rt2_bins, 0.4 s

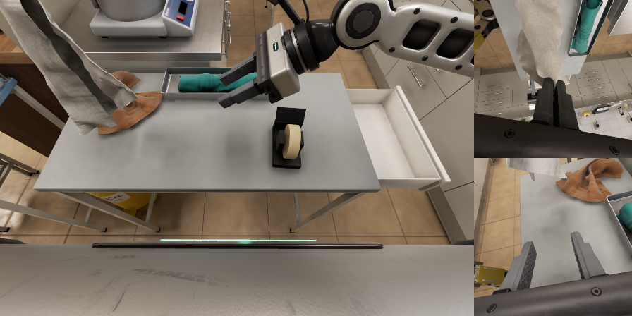R 381 19 995, 1 82 -57, 100 -2 0, 45. L 389 277 1159, 17 -58 -80, 94 -14 30, 3. Base. Head 0 62. Camera 104 0 1252, 47 0 -88, 0 -100 0

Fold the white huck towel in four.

0 108 153 151 164 127 118 150 128 128 128 128 128 128 245 128 128 128 128 128
